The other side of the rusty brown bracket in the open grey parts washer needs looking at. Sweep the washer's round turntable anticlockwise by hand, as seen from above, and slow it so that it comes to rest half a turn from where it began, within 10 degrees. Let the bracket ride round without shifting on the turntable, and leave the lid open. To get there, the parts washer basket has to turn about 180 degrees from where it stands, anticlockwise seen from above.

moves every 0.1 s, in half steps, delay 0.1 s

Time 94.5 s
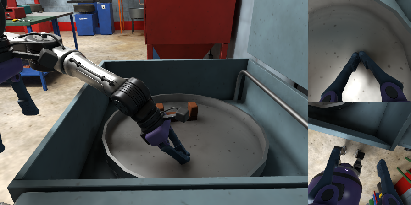C528 R437556331500600500501500400100e416511254 L519599359560579492486500401000e420539407

hold
L500482500500500500540
L498458502500500500540
L494432503500500500540
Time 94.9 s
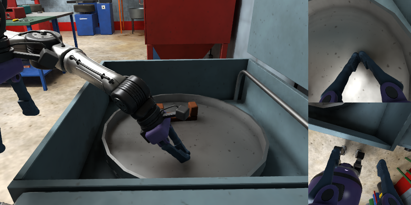C528 R437556331500600500501500400100e416510254 L519596359561579492486500401003e421538408

L488416503500500500540
L479408506500500500540e503444549
L471410509500500500540e503440551
L463414513500500502534
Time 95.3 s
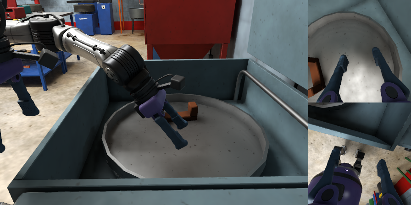C528 R437556331500600500501500400100e416510254 L515578360561579492486500401079e422528417

L454420516
L446424519
L440432518
L448450515
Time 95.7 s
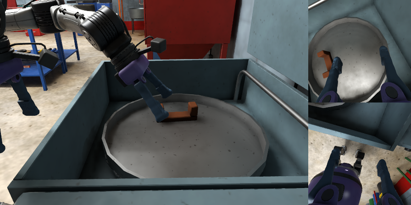C528 R437556331500600500501500400100e416511254 L505560364561579491486500401100e421516429

L463470513e489474531
L479488506
L494496501
hold
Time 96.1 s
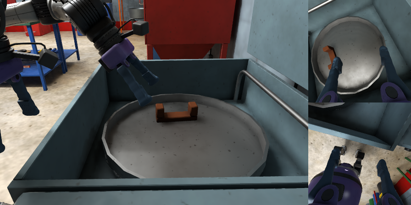C528 R437556331500600500501500400100e416510254 L498554366561579491486500401100e418511437

hold
hold
hold
hold
